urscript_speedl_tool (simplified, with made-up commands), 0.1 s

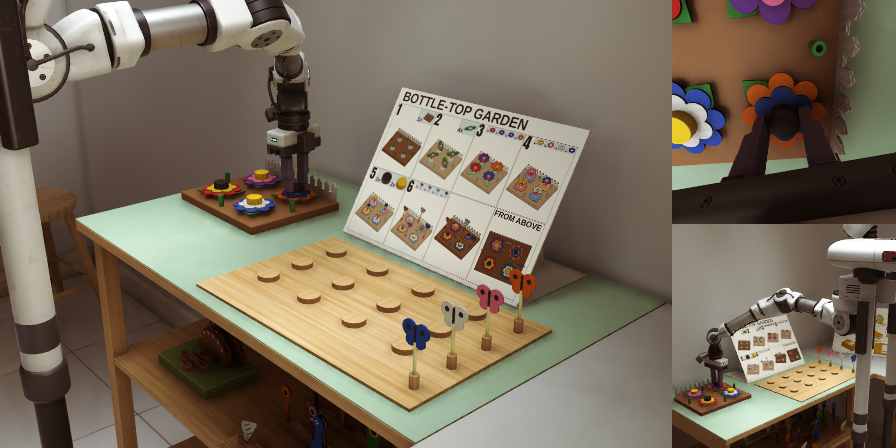R -84 548 1618, 2 100 0, 66 -1 75, 30. Base. Camera 601, 0 37 93, 100 0 0

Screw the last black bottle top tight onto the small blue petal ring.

speedl(in_tool([0.000, -0.001, -0.008, 0.04, -0.01, 0.34]), a=5)
rq_move(150)
set_base([0.000, 0.000, 0.00])
